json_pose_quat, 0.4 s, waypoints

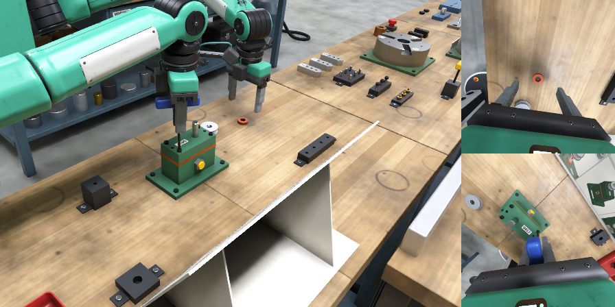R 608 96 163, -1 0 -100, 68 -73 0, 17. L 604 419 67, 0 0 -100, 97 -23 0, 80. Camera 985 -468 580, -34 74 -58, 88 46 7
{"right": {"position": [0.608, 0.096, 0.163], "rotation": [0.001, 0.930, 0.367, -0.003], "gripper": 0.017}, "left": {"position": [0.604, 0.419, 0.067], "rotation": [0.002, 0.786, 0.619, 0.001], "gripper": 0.080}}

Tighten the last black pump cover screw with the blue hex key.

{"right": {"position": [0.608, 0.096, 0.158], "rotation": [0.001, 0.931, 0.365, -0.003], "gripper": 0.000}}
